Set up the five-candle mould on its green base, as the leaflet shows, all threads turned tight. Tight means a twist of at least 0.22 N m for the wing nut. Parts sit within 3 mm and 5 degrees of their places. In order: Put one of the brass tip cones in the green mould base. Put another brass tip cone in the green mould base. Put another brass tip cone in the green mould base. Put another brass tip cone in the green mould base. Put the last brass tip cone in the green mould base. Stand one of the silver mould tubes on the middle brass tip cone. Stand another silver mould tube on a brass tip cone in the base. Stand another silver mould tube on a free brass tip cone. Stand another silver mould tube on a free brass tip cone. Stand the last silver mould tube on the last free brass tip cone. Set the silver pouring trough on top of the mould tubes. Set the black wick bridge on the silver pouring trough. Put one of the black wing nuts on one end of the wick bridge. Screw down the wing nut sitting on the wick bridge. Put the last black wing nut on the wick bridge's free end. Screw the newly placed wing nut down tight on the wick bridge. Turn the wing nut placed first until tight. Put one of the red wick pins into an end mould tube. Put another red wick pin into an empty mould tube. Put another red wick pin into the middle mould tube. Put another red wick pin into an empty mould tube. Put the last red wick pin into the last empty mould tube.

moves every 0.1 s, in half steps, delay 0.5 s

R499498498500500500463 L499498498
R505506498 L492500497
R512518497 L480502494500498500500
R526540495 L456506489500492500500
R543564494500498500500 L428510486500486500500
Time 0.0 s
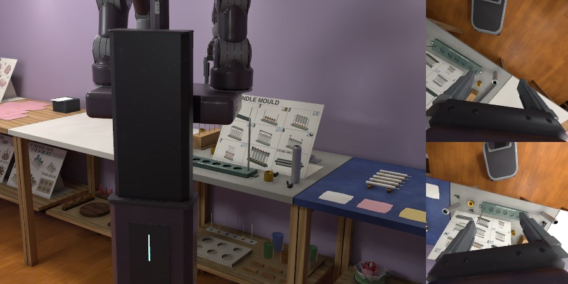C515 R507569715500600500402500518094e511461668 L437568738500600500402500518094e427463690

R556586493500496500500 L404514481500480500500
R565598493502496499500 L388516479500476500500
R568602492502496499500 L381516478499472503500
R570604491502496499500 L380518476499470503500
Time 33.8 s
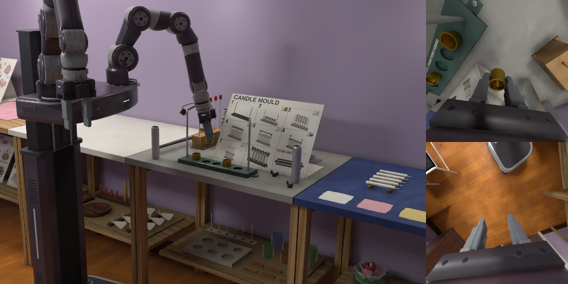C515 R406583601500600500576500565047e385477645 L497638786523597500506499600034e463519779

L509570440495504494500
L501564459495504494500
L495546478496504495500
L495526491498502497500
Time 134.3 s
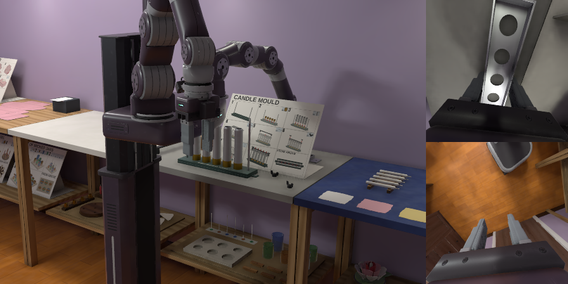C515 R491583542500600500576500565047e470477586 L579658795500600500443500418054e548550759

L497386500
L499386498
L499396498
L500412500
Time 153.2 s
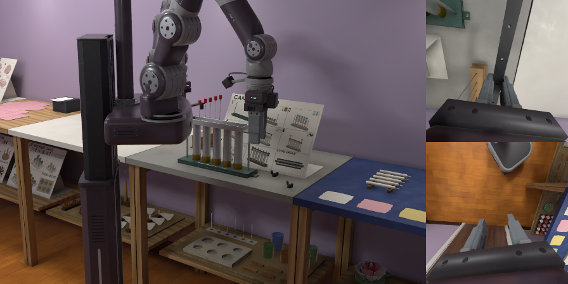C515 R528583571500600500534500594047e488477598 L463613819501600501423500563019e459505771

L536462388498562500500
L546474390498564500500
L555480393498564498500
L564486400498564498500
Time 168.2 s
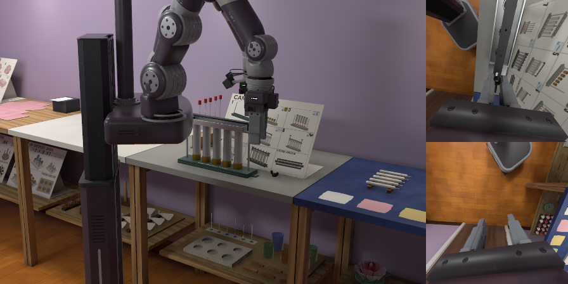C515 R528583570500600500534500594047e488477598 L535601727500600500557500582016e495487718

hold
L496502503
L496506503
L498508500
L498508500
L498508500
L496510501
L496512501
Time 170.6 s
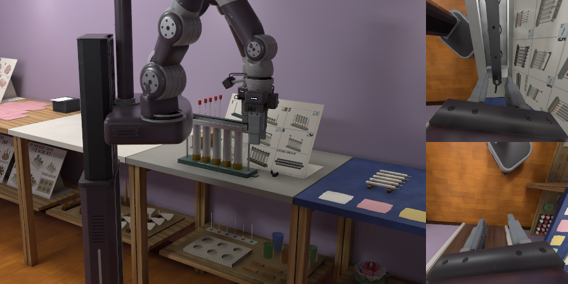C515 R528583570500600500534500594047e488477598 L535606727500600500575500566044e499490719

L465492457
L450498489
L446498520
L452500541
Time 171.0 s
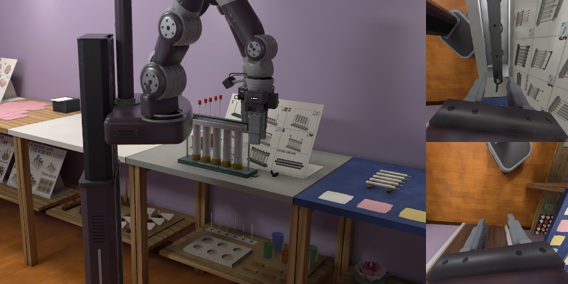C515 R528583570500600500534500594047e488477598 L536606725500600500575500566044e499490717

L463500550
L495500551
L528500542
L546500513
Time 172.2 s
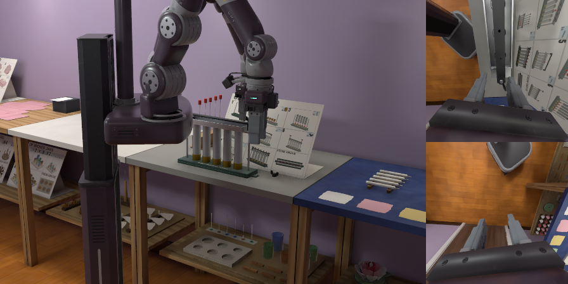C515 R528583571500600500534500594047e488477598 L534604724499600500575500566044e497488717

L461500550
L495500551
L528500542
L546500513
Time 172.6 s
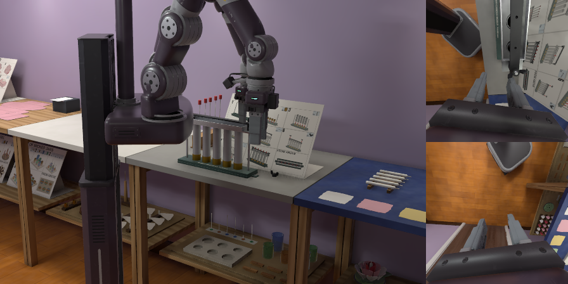C515 R528583570500600500534500594047e488477598 L531604717500600501575500566045e495487713

L550500485
L545500461
L533498451
L501498449
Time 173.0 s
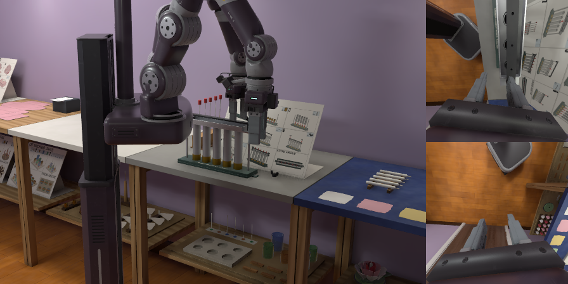C515 R528583570500600500534500594047e488477598 L525604725500600499575500566044e492486718

L468498460
L450500489
L446500518
L452500541
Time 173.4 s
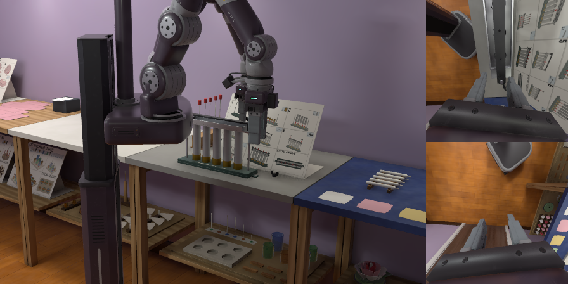C515 R528583571500600500534500594047e488477598 L534604724499600500575500566044e497489717

L463500552
L495498551
L526500541
L544500514
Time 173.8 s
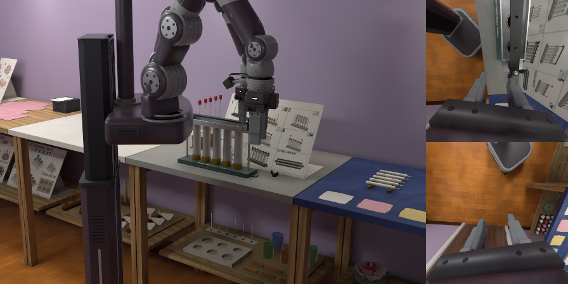C515 R528583570500600500534500594047e488477598 L531604717500600501575499566045e495487713

L550500485
L545498461
L535498450
L503500449
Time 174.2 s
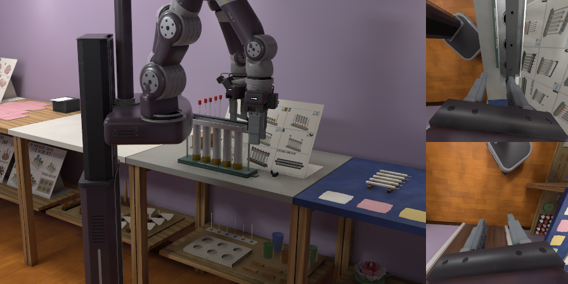C515 R528583570500600500534500594047e488477598 L525604725500600500575500566044e493486718

L470500458
L450498489
L446498520
L452498541
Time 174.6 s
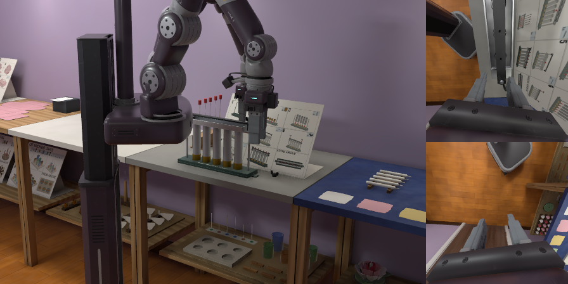C515 R528583571500600500534500594047e488477598 L534605724499600500575500566044e498489717

L463500552
L497500551
L528500542
L544500512
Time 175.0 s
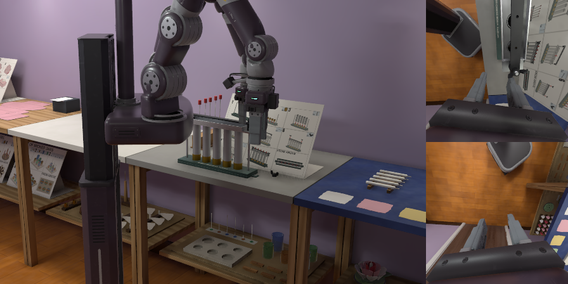C515 R528583570500600500534500594047e488477598 L530605717500600500575500566044e494487714

L549500487
L532500483
hold
L502498498
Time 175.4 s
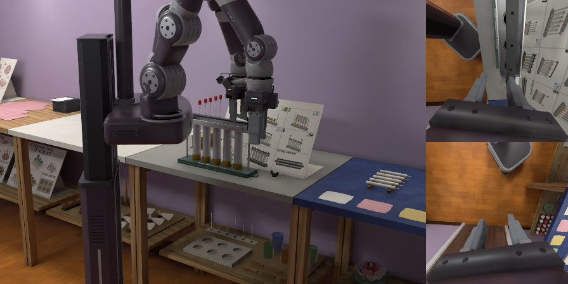C515 R528583570500600500534500594047e488477598 L526605726500600499575501566044e494487719

hold
L496496501
L496486501
L498472500
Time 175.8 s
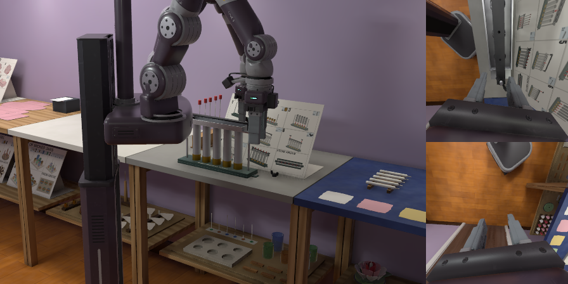C515 R528583570500600500534500594047e488477598 L533605725499600500575500566044e497489718

L504460499
L514458500500502500500
L536478499502504502500
L561504499502506502500
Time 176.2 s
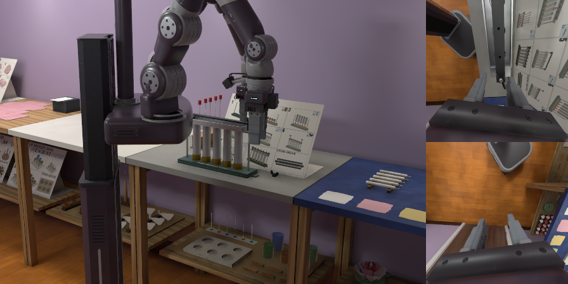C515 R528583570500600500534500594047e488477598 L534605725500600500575500566044e497489718

L581530498505508503500
L589550497505510503500
L574576497507514503500
L555598500507514503500
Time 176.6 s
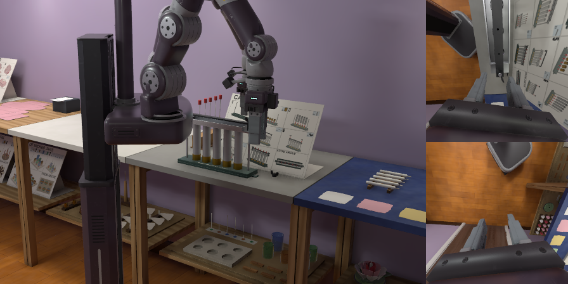C515 R528583570500600500534500594047e488477598 L535598725500600500575500566044e493486717

L533612501507514503500
L518616501506514501500
L510616501506514501500
L504610501506512501500
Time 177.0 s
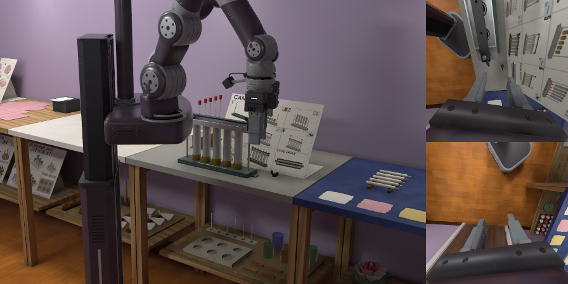C515 R528583570500600500534500594047e488477598 L550603724497600503579500562044e506494716

L500594502504510501500
L498576502
L498552502502504498500
L496530503
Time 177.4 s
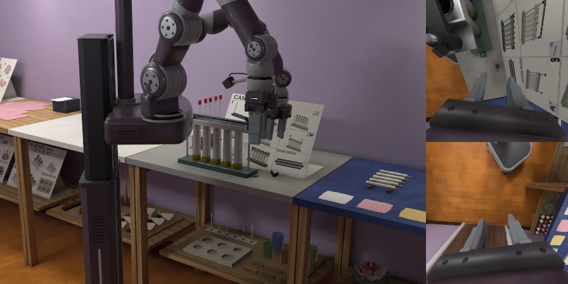C515 R528583570500600500534500594047e488477598 L559628724494599509585501552044e523517715

L498512500
L498504500
L498500500
hold
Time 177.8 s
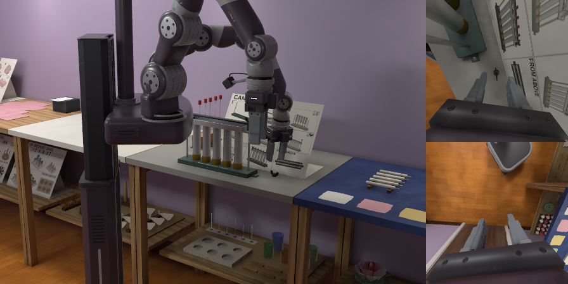C515 R528583570500600500534500594047e488477598 L560644724493599512588501548044e528528715

L498500500500500500485
L498508500
L498520500
L498532500500498500500
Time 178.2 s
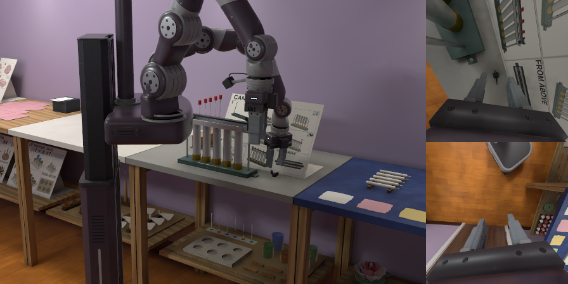C515 R528583570500600500534500594047e488477598 L560649724494599512588500547044e529532715

L498538500
L498532500
L498522500
L498510500
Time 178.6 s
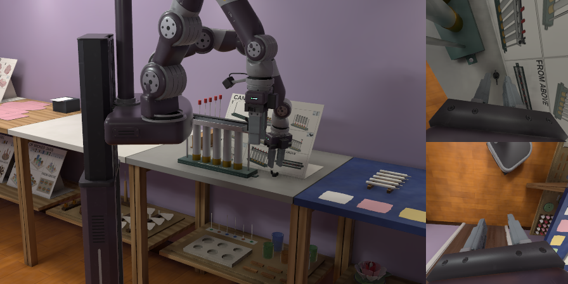C515 R528583570500600500534500594047e488477598 L560650724494599512588500547029e529533714

hold
hold
hold
L498502502500500500471
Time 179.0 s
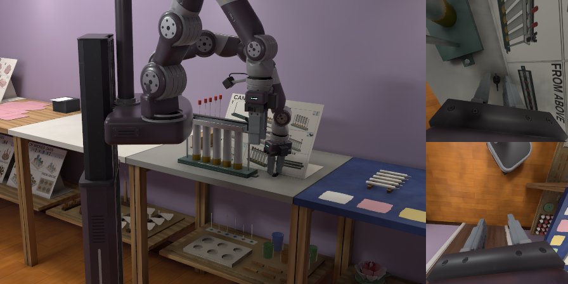C515 R528583570500600500534500594047e488477598 L560657724493599512588500548029e531540714

hold
hold
hold
hold
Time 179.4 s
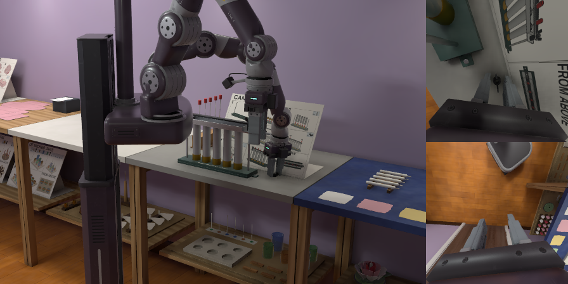C515 R528583570500600500534500594047e488477598 L560658724493599513588500548029e531540714

hold
L498486500
L496468503500498500500
L496438503500490500500
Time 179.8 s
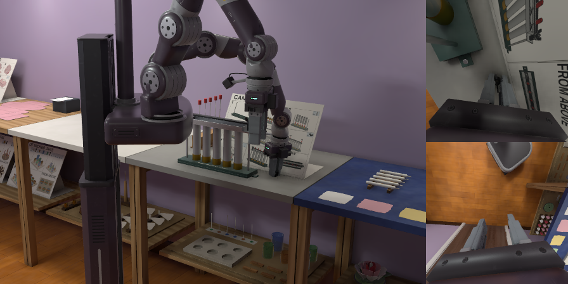C515 R528583570500600500534500594047e488477598 L560658724493599513588500548015e531540714

L493414505500482500500
L488390512500474500500
L481382519498468502500
L470384531498462502500
L458388543500458502500
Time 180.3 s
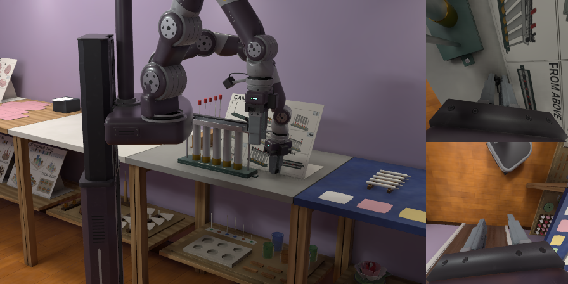C515 R528583570500600500534500594047e488477598 L560654724493599513587500549015e530538714

L445402555500456502500
L433412564500454502500
L421430570500452502500
L413442571500452502500
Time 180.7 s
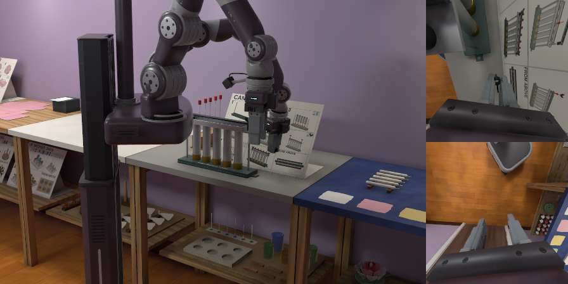C515 R528583570500600500534500594047e488477598 L557629728492599510574499568015e522515717

L405454571500452502500
L399462567500450502500
L394470562500450502500
L389472557500450502500
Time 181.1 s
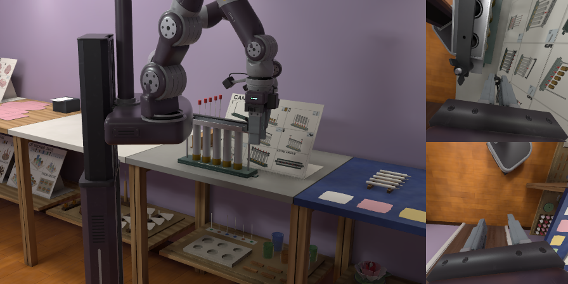C515 R528583570500600500534500594047e488477598 L546613738489599507552499585015e513503723

L386474549500452502500
L381474542501454504500
L378476534501456504500
L377478528500460502500
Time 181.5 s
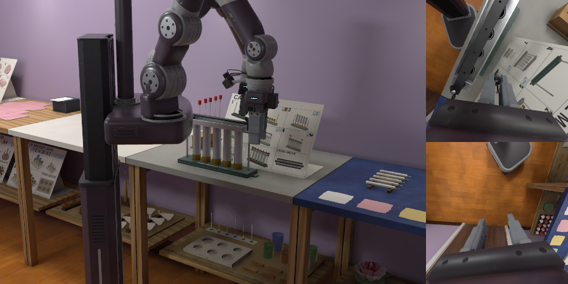C515 R528583570500600500534500594047e488477598 L524603754487599502516500599015e495491732

L382484523500464502500
L389490518500470502500
L407500512501476504500
L428508507501482504500
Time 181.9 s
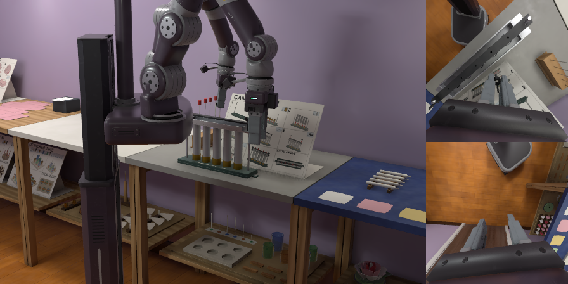C515 R528583570500600500534500594047e488477598 L504599763487599498487501599015e484487736

L458514502
L480516501500496502500
L494512501
L498506500502498500500
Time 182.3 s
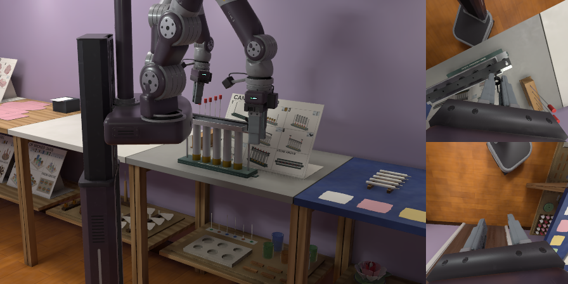C515 R528583570500600500534500594047e488477598 L481597768489599495463501593015e471483737

hold
hold
hold
hold
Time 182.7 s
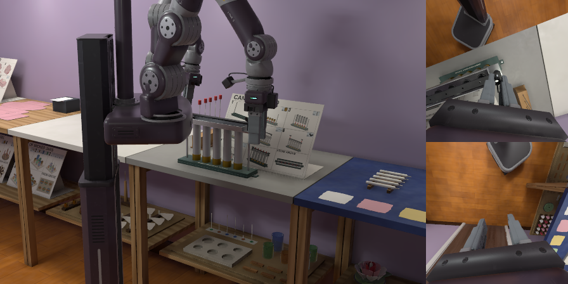C515 R528583570500600500534500594047e488477598 L473600769487599494458500591015e467483739

hold
hold
L500502500
L500506502
L500508502
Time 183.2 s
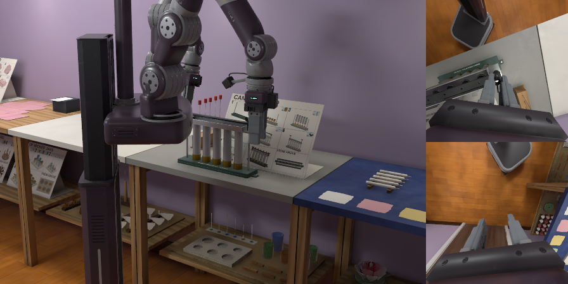C515 R528583570500600500534500594047e488477598 L473600769487599494457500590015e467484739

L498508500
L498508500
L500510500
L500510500
L498512500500502500500
L498512500500512500500
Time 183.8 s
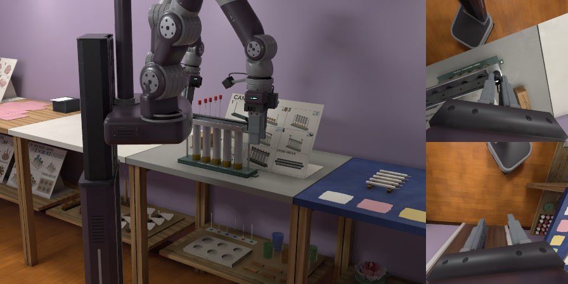C515 R528583570500600500534500594047e488477598 L473601769487599494457500590015e468484740

L500510500500522500500
L498504500500532500500
L498502500500534498500
L498502500500524498500
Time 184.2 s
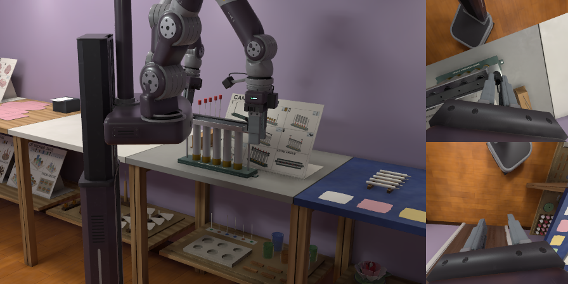C515 R528583570500600500534500594047e488477598 L473604769487599494457500590015e468486742

Re500502500 Le503498508
hold
hold
hold
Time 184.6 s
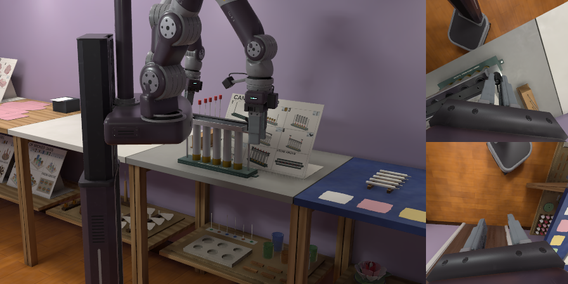C515 R528583570500600500534500594047e488477598 L473605769486599496470500595015e469486743

L498502500500500500529
hold
hold
hold
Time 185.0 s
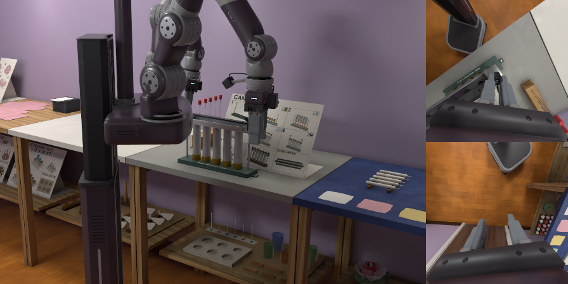C515 R528583570500600500534500594047e488477598 L473605769487599498480500598015e469486743

L500498498500500498500
L502492498502500486500
L502486500504500473500
L500486502505500479500
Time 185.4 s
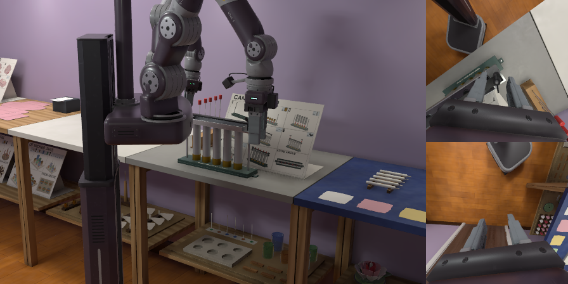C515 R528583570500600500534500594047e488477598 L473606769487599498480500598044e470486743

L498494502503500492500
hold
hold
hold
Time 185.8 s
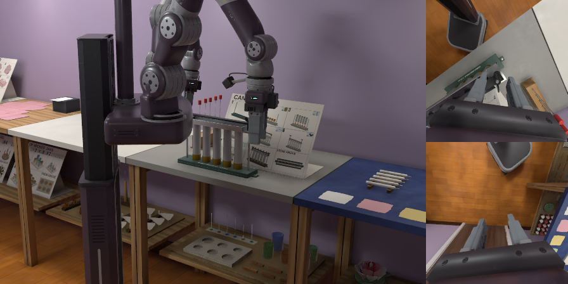C515 R528583570500600500534500594047e488477598 L474605769493600498480500598044e468485743

hold
L473498508
L450498517
L453500535
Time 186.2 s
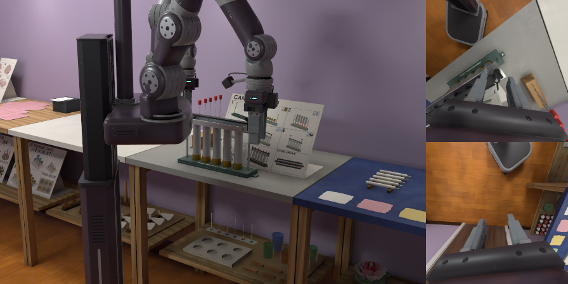C515 R528583570500600500534500594047e488477598 L474604769500600500480500598044e465484741

L477500550
L511500547
L540500537
L558500520
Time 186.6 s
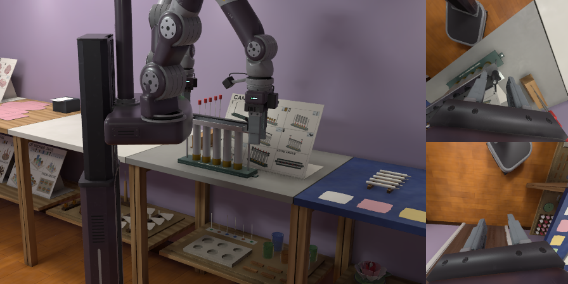C515 R528583570500600500534500594047e488477598 L469604771500600500480500598044e462484742

L561500505
L545500477
L520498455
L485498452
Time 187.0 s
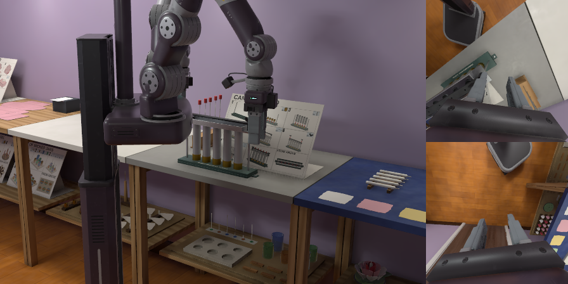C515 R528583570500600500534500594047e488477598 L470604779500600499481501598044e463486747

L458498460
L440500476
L436500493
L453500523
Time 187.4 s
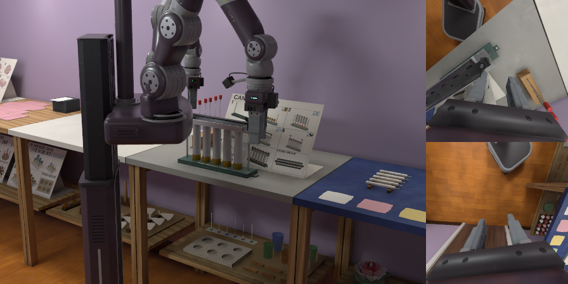C515 R528583571500600500534500594047e488477598 L479604778499600500481500598043e468486746

L478500546
L513500547
L540500537
L558500520
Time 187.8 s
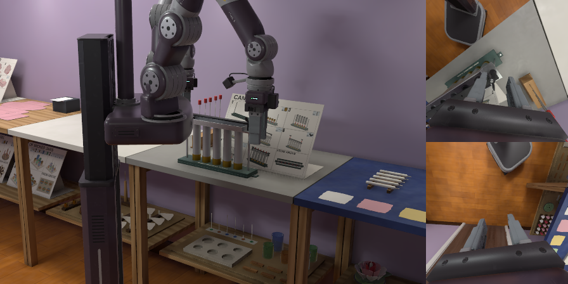C515 R528583570500600500534500594047e488477598 L470604771500600500480500598044e464484742

L559500505
L543500476
L519498453
L485498452
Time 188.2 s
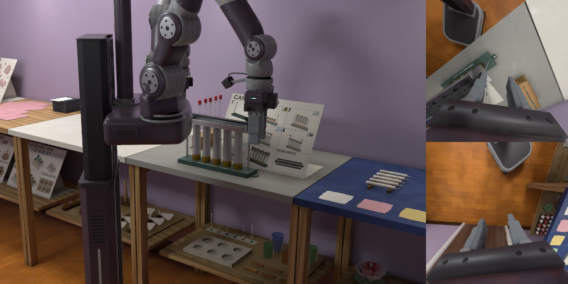C515 R528583570500600500534500594047e488477598 L470604779500600499481501598044e463486747

L456498464
L440498478
L436500493
L455500523
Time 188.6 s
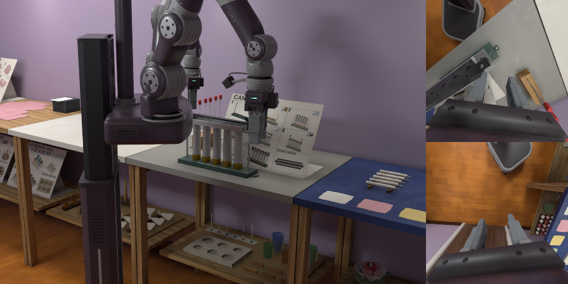C515 R528583571500600500534500594047e488477598 L479604777499600500481500598043e468486747

L478500546
L513500549
L540500537
L558500520
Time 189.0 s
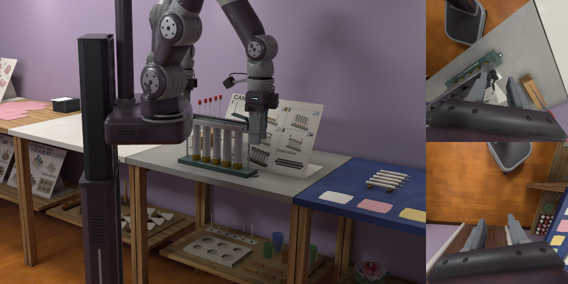C515 R528583570500600500534500594047e488477598 L470604771500600500480500598044e464484743

L560498507
L543498477
L520498455
L487500451
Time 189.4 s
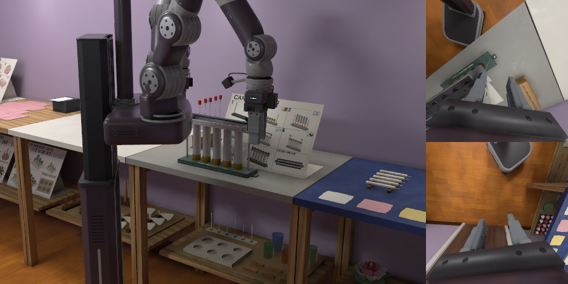C515 R528583570500600500534500594047e488477598 L470605779500600499481501598044e463486747

L458500462
L440500476
L437498495
L453498523
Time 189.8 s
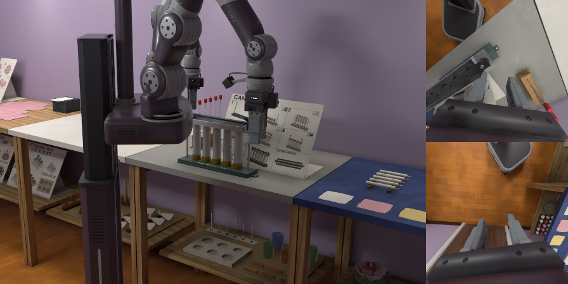C515 R528583571500600500534500594047e488477598 L479605776500600500481500598043e468486745

L478500546
L513500547
L540500537
L558500520
